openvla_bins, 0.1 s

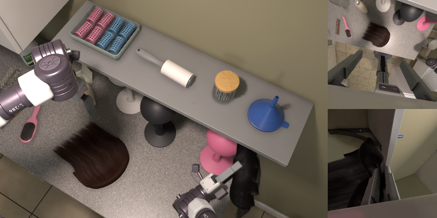R 247 172 1052, 77 -63 -11, -40 -33 -86, 14. L -257 -21 977, 1 43 90, 87 45 -22, 104. Camera 1473, -1 -43 -90

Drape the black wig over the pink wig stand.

128 128 128 128 128 128 21 128 128 128 128 128 128 255
